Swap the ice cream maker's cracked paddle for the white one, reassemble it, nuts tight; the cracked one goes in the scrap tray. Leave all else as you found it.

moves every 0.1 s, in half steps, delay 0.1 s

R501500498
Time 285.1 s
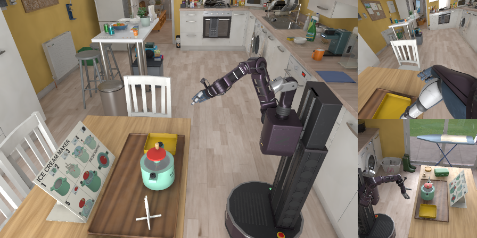C535 R518663530426567494513524596081t513490603i518589604m503590605r489590602l476588586e602618545

R501498498
R501492498e500494500
R500486497e500486500
R500478497e498478499
R500472497e498472499
R501464498e500464500
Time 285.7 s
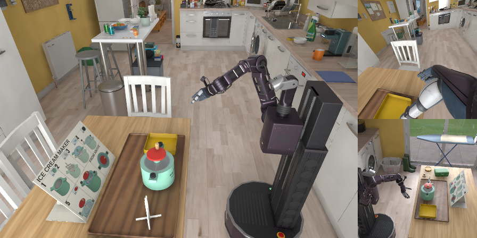C535 R517660530426567494513524596081t513490603i518589604m503590605r489590602l476588586e602616545

R501458498e500458500
R501454498e500454500
R501448498e500452500
R501440498e502452501
R501446498e502454501
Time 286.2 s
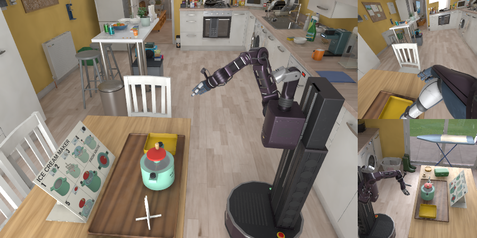C535 R518648530426567494513524596081t513490603i518589604m503590605r489590602l476588586e602606545

R501454498e500456500
R500456497e500456500
R500454497e500456500
R500456497e498456499
R501456498e500456500
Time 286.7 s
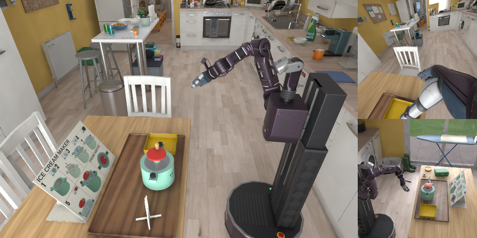C535 R518636530426567494513524596081t513490603i518589604m503590605r489590602l476588586e603594545

R501458498e500456500
R501456498e500456500
R500456497e500454500
R500452497e500454500
R500454497e500454500
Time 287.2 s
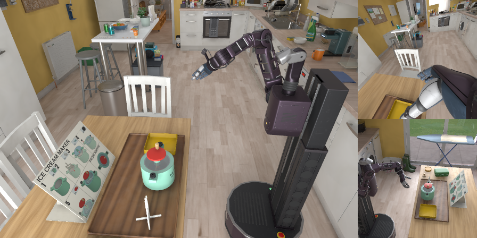C535 R518625530426567494513524596081t513490603i518589604m503590605r489590602l476588586e603583545

R501456498e500454500
R501454498e500454500
R501454498e500454500
R501454498e500454500
R501452498e500454500
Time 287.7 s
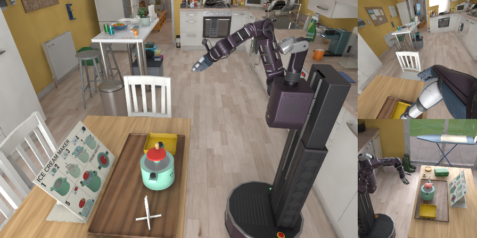C535 R518614530426567494513524596081t513490603i518589604m503590605r489590602l476588586e603572545

R500452497e500454500
R500456497e500454500
R500456497e500454500
R501454498e500454500
R503452497e500454500
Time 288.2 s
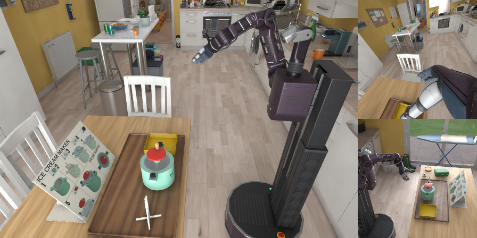C535 R517602530426567494513524596081t513490603i518589604m503590605r489590602l476588586e603560545

R503452497e500454500
R500454497e500454500
R500454497e500454500
R500456497e500454500
R501452498e500454500
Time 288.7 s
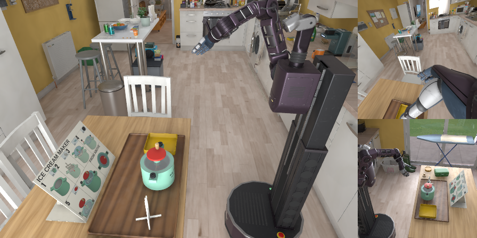C535 R517591530426567494513524596081t513490603i518589604m503590605r489590602l476588586e603549545

R501452498e500454500
R501456498e500454500
R501454498e500454500
R500454497e500454500
R501452496e500454500
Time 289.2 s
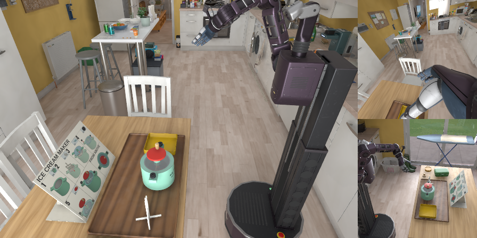C535 R517579530426567494513524596081t513490603i518589604m503590605r489590602l476588586e603537545

R501454496e500454500
R501454498e500454500
R501458498e500454500
R501460498e500454500
R501468498e498458499
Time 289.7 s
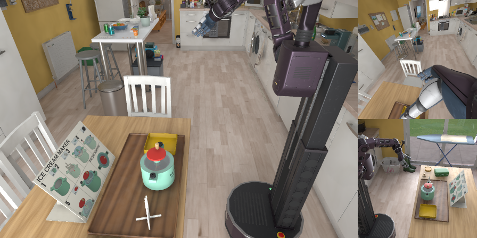C535 R518568530426567494513524596081t513490603i518589604m503590605r489590602l476588586e603525545

R500476497e498468499
R500482497e498480499
R500488497e500490500
hold
hold
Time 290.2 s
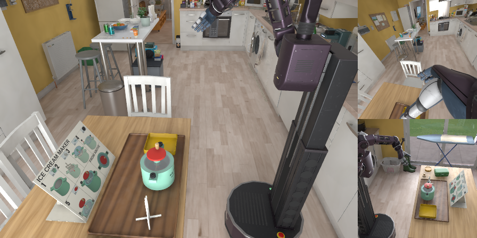C535 R517564530426567494513524596081t513490603i518589604m503590605r489590602l476588586e602518545

R503498497
hold
hold
hold
B502503500
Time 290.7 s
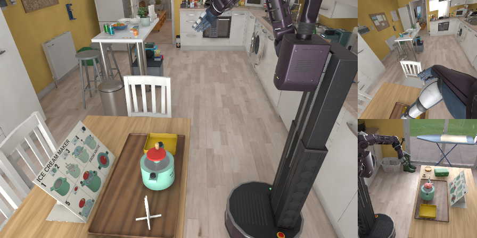C535 R518563530426567494513524596081t513490603i518589604m503590605r489590602l476588586e602518545

B505509500
B510517500
B515524500
B520532500
B524539500
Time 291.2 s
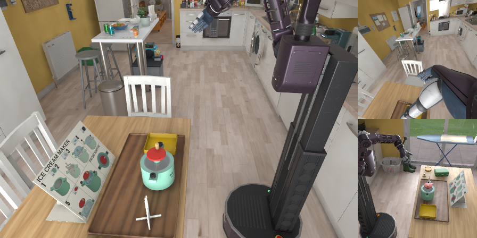C535 R512563523426567493513524596081t513490603i518589604m503590605r489590602l476588586e598518539

B527545500
B531550500
B533553500
B536558499
R497500497 B537561499
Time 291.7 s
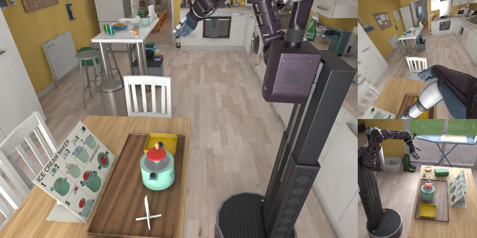C535 R493563501426567494513524596081t513490603i518589604m503590605r489590602l476588586e579518518

B538562500
B538562500
B538562500
B537561500
B536558500
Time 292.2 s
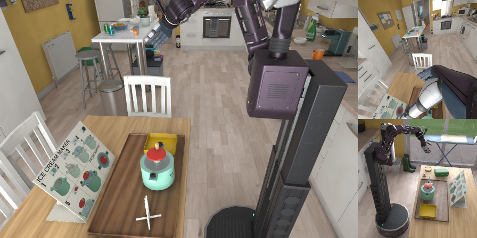C535 R468563472426567494513524596081t513490603i518589604m503590605r489590602l476588586e555518490

B533554500
B531550500
B527544500
B524539499
B519531499
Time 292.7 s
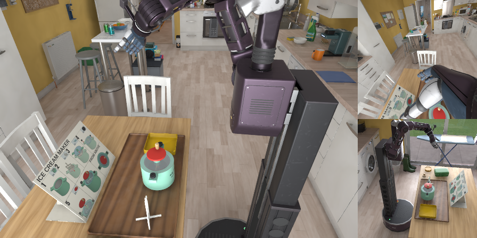C535 R447563449426567494513524596081t513490603i518589604m503590605r489590602l476588586e534518465

B515525500
B511517500
B506509500
hold
hold
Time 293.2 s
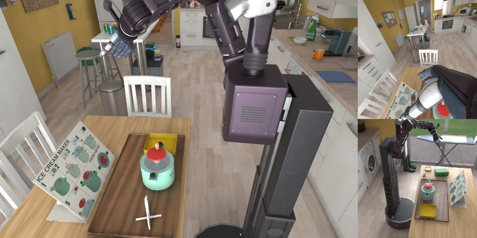C535 R439563440426567494513523596081t513490603i518589604m503590605r489590602l476588586e525518455

hold
hold
hold
hold
hold
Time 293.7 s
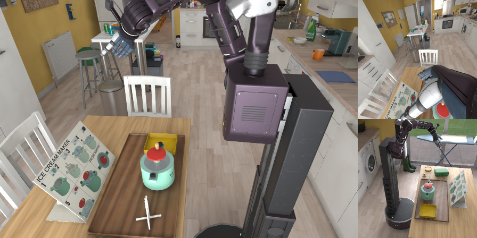C535 R440563441426567494513524596081t513490603i518589604m503590605r489590602l476588586e525518455

hold
hold
Rr500499500
Ri501500500m501500500r500483501l501493503
Ri502500500r501456489l503469505
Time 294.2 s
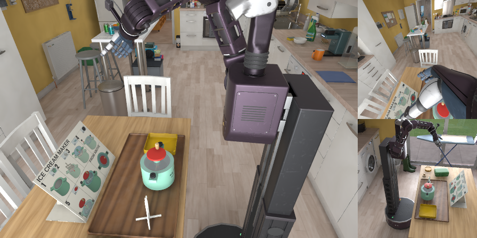C535 R440563441426567494513524596081t513490603i518589604m503590605r489589602l476588586e525518455

Rm502500500r502448464l506449488
Rr502465456l505455464
Rr501488467l504479461
Rl501497477
Rr500500496l500501493
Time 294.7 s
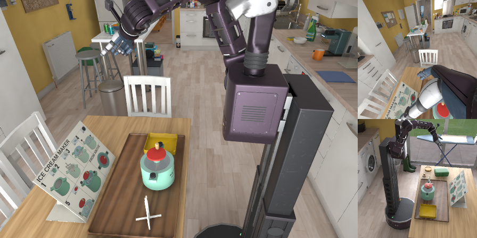C535 R440563441426567494513524596081t513490603i520589604m505590605r491533558l482532554e525518455

R503502497498502499500t500505501i500493501m500494500r500500498l500500498
R504514495491512495500t500512501i500485501m500488500e481510510
R507530495481524492500t500513501m500488500l500500499e467516511
R508548494469540487500t500512500i500489500m500488500e458522506
R511562493460552482500t500512500i500489500m500488500e458522494
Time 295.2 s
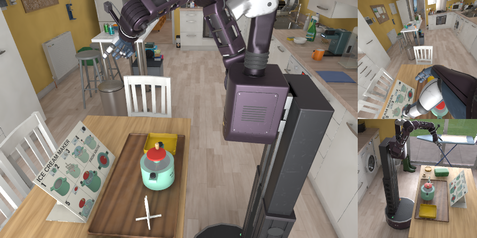C535 R441567441428569496525531592062t513502605i520575605m505578605r491533556l482533550e522520457

R515574489453562479500t500513500i500489500m500488500e458522488
R517580489447568476500t500506500i500499500m500498500e458524494
R519582490447570476500t501520497i499492499m500491498r500501498l500500498e457530514
R516584493447570476500t500501500i500499500m500498500r500501500l501500500
R517584496445568475500t501516496i500488498m500489498r500500499l500500499e452550567
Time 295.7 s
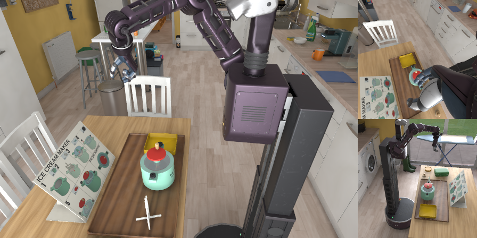C535 R445587439441581501573552544030t513521604i519563605m505564605r491534554l482533549e511526456

R517582496444568476500t499494501i501501500m500500501r500500501l500500501e454562589
R519584495444570476500e464564595
R519584495445570475500e475564592
R521584494445570475500e482576602
R519584493446570478500e490600617
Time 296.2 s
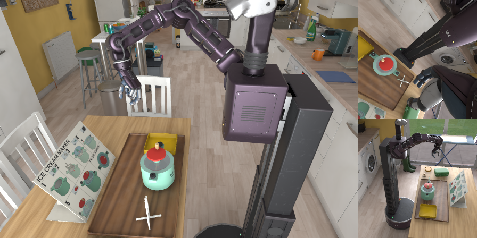C535 R450608438457590490587538470033t512517605i520562605m505562605r492534555l482533550e502540475

R521584494446570478500e504606616
R519584495446568478500
R521584494444568476500
R522586492446570478500
R523582498447572479500
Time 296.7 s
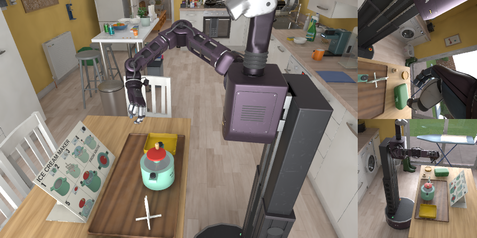C535 R454630436465589471554494416034t512516605i520563605m505563605r492534555l482533550e503564501

R521576502450574479500
R522568511454574477500
R523562517459576474500
R522552524466576472500
R522544529469578469500
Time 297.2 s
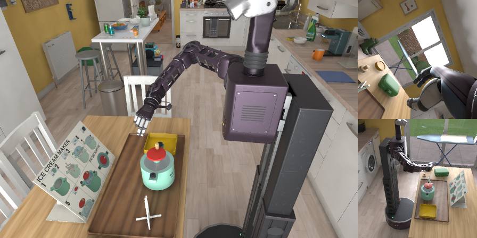C535 R459648438461583461488453412034t512516605i520563605m505563605r492534555l482533550e516590517

R522534536473578467500
R524532543476580464500
R521530546477580462500
R519528545476580464500
R518528544476580464500
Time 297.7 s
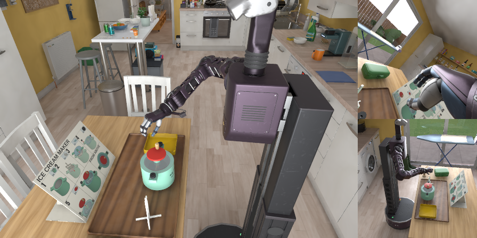C535 R465657449464587468425452455034t512516605i520563605m505563605r492534555l482533550e537609523

R518528544476580464500
R516528543477580462500
R516530543477578462500e498516493
R516530543477578462500
R515532541479574466500
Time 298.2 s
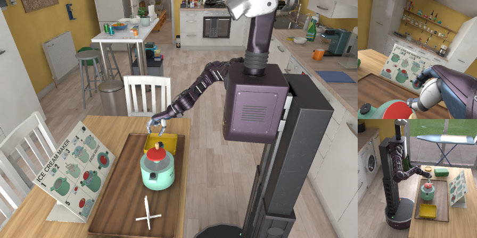C535 R470664461473592471405479524034t512516605i520563605m505563605r492534555l482533550e544616522

R512538529483556473500
R506544518490536481500
R502542507495518490500
R500532500
R501518498
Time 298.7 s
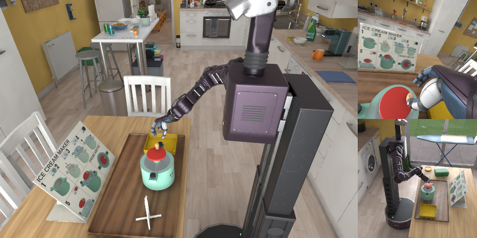C535 R472674467478593469419500559034t512516605i520563605m505563605r492534555l482533550e542621519

R500506497
hold
hold
hold
hold
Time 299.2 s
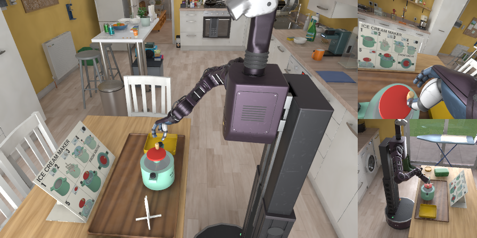C535 R472676467478593469419500558034t512516605i520563605m505563605r492534555l482533550e542622519

hold
hold
hold
R498498496
hold
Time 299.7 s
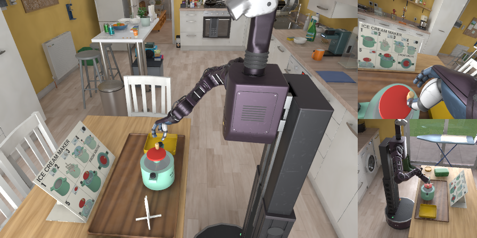C535 R472676467478593469419500558034t512516605i520563605m505563605r492534555l482533550e542622519

R500498497500502500500
hold
hold
R493518502
R488538505501500498500
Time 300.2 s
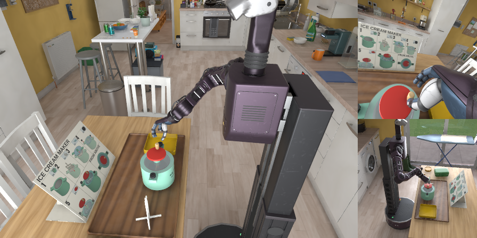C535 R472676467477592469419500559034t512516605i520563605m505563605r492534555l482533550e542623519

R486552507
R488554505e495516490
R493546502
R497532500
R501516498
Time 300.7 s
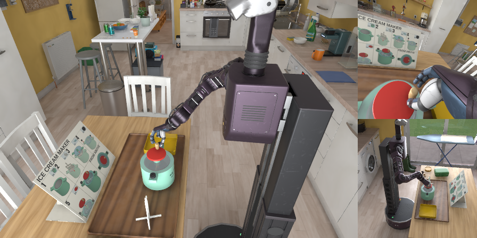C535 R469688468478593470419500559034t512516605i520563605m505563605r492534555l482533550e541627516

hold
R501500498
hold
hold
Rt500506500i500496500m500495500
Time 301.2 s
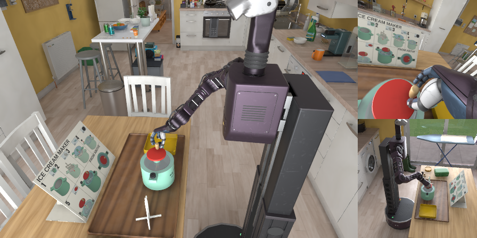C535 R469689468478593470419500559034t512516605i520563605m505563605r492534555l482533550e541628516

hold
Rt500506500i500496500m500494500
Rt500505500i500496500m500494500
Rt500504500i500496500m500494500
Rt500504500i500496500m500494500
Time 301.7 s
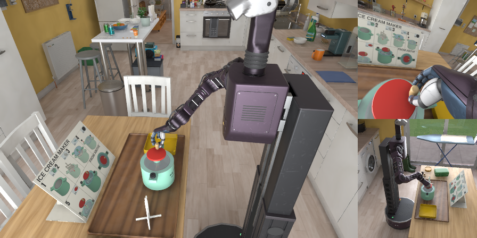C535 R469689468478593470419500559020t512524605i520557605m505555606r492534555l482533550e541628516

Rt500505500i500496500m500494500
Rt500500499i500496500m500499499
Rt500500499i500495500
Ri500495500
Rt501506499i499500500m500497499
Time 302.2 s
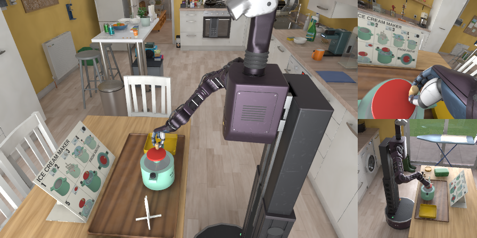C535 R469689468478593470419500559016t512523604i520551606m505552605r492534555l482533550e541628516

Rt501512498i499499499m500494499r500500498l501500498
Rt501512497i499498498
Ri499496498r500500497
R500490497m499494497l501500498
R500470497r500500498
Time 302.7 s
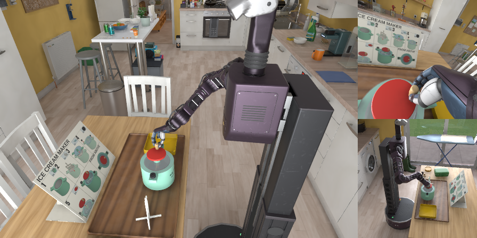C535 R469689468478593470419500559013t513526604i520552605m506551606r492534553l482533548e541628516

R495458503r500500498l500500498
R488456511
R471474528t501511497i500495499r500500498l500500498
R448502553500502500500t501512497m500493498r500500498
R429522571t501513496i499494498m500493497r500500498l500501498
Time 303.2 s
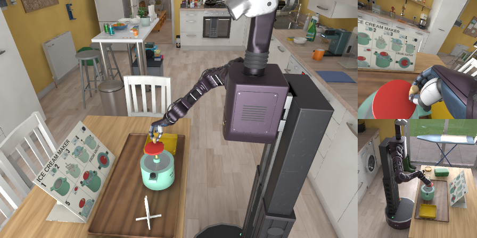C535 R466681473478593470419500559013t513526604i520552605m505551605r492534550l482533545e541624518

R424532577500504500500m500492497r500501498e473494495
R426536576
R431544570t500513496l500501499
R443556559500502500500
R453568549502504501500
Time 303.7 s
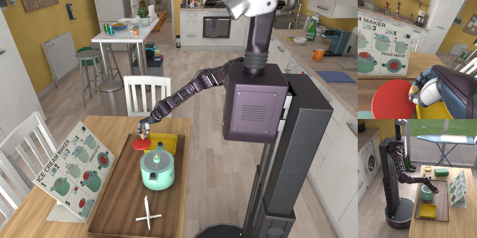C535 R447691491478593470421501561013t512526604i520552605m505551605r492534548l482534543e534623516

R466580537r500501499
R477592525
R487594512
R496588505
R501572498
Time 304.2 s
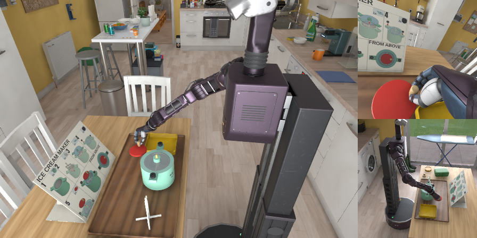C535 R440712499477593470421500562013t512526604i520552605m505551606r492535547l482535543e525633506

R503552497
R503530497
hold
hold
hold
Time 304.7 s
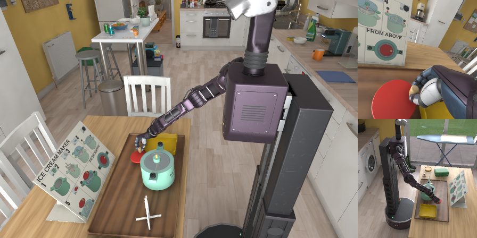C535 R440722499477593471421500562013t512526604i520552605m505551606r492535547l482535543e522640498

hold
hold
hold
Ri500495499m499491496r499501500
R503498500
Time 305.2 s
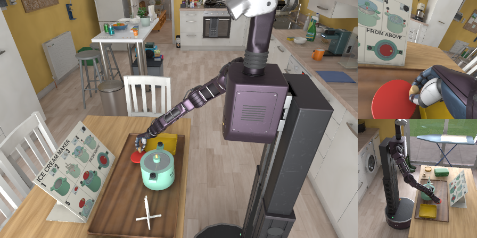C535 R440722499477593471422500562013t512526604i520552605m505551606r492535547l482535543e522640498

hold
hold
hold
R501498496
Re507510498
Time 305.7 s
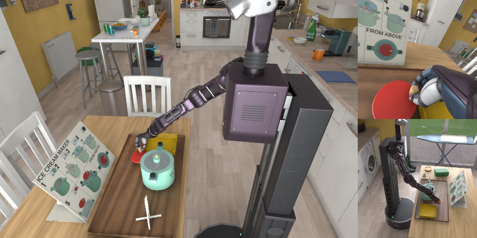C535 R440722499477593471422500562013t512526604i521552605m505551605r491536547l482535543e522640498

Re515518492
Re517524486
Re517524483
Re517526480
Re517528477
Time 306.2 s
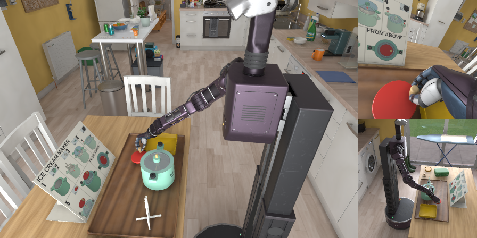C535 R440722499477593471421500562013t512526604i521552605m505551605r491536547l482535543e525644495

Re515528473
Rt502512496e512526471
Re509526468
Re507526464
Re504524461
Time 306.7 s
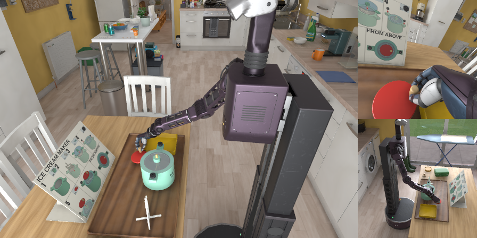C535 R440722499477593471421500562013t512526604i521552605m505551605r491536547l482535543e528650489

Re499522460
hold
hold
hold
R500510497496500507500
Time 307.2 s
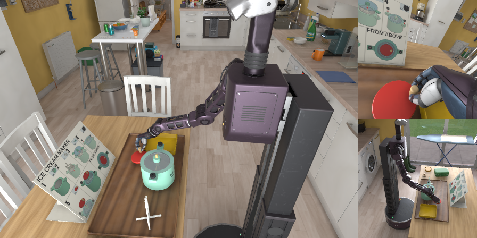C535 R441722499477593471422500562013t513526604i521552605m505551605r491536547l482535543e529655482

R500522500494500513500
R502526501
R502518501499502504500
R501510498
hold
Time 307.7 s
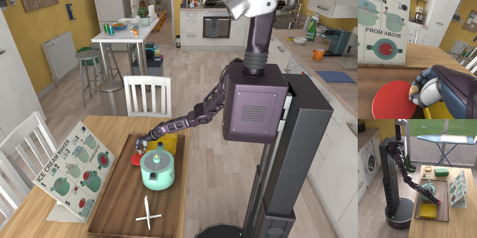C535 R440726499471591469422497562013t513526604i521552605m505550605r491536547l482535543e526653482

hold
Rt500512497i498495498m500491495
hold
Rt500506499i499497499m500496498
R501498498500498500500t500501500i501500501m500500501
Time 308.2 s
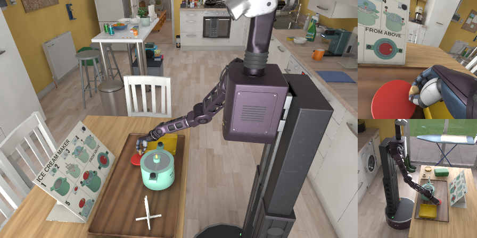C535 R440727499471591469422497562013t512525605i519551605m505550605r491536547l482535543e526653482

Rt500499499i501503500m500503500
R501500498500500500500t500497499i501504500m500505500
Rt500490500i500511500m500512500r500500501l500500501
Ri500510500m500511500r500500503l500499503
R501488496t500494500r500498505l500499502
